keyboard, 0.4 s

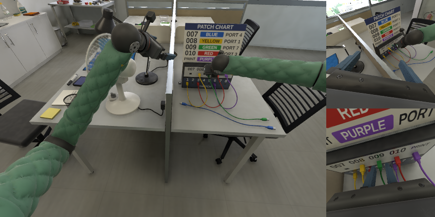R 289 486 816, 6 69 72, 100 0 -9, 26. L -1 249 628, 53 42 74, 65 36 -67, 110. Base. Camera 623, 0 69 72, 100 0 0

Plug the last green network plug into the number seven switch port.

R> d30 r25 s63 e14 L> r1 s1
